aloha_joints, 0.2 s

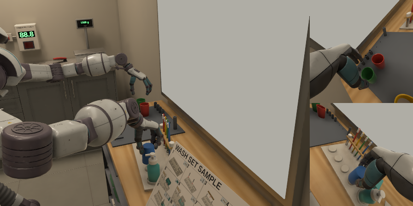R joints 112 53 -96 110 63 -48 36, 738 -134 127, 0 3 -100, 85 52 1, 47, tips 21 22 153, 34 90 155, 9 90 154. L joints 72 65 -35 77 87 -62 -22, 792 578 141, 1 -7 -100, -93 37 -3, 79, tips 21 -8 153, 34 -107 155, 9 -107 154. Torso joints 438. Base. Camera 613 -1239 762, 14 92 -36, 98 -17 -5
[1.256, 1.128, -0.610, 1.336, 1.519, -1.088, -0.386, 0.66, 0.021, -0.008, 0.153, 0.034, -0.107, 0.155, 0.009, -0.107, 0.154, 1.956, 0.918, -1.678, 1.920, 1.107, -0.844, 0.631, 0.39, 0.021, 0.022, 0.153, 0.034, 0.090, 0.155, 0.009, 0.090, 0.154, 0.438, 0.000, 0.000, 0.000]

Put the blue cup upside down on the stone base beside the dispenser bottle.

[1.279, 1.117, -0.629, 1.315, 1.460, -1.095, -0.403, 0.66, 0.021, -0.008, 0.153, 0.034, -0.107, 0.155, 0.009, -0.107, 0.154, 1.945, 0.907, -1.688, 1.913, 1.078, -0.853, 0.637, 0.27, 0.022, 0.037, 0.151, 0.033, 0.082, 0.154, 0.009, 0.083, 0.152, 0.438, 0.000, 0.000, 0.000]
